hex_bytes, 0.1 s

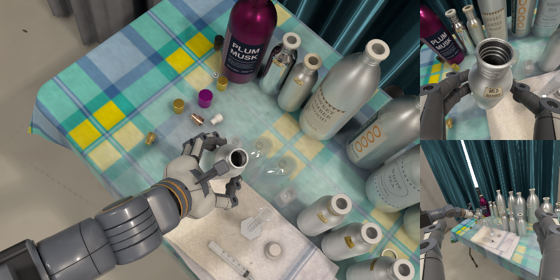R 180 436 -303, 11 7 99, 97 21 -12, 126, tips 0 -75 146, 12 74 147, -12 74 147. L 89 665 225, 56 61 56, 53 25 -81, 48, tips 0 33 145, 12 -32 147, -12 -34 147. Camera 830, 9 93 37, 100 -10 0

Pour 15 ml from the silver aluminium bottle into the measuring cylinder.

80080080080080080000080080080080080080080080080080A81A80089A8018A9BB5800800800800800800800800800
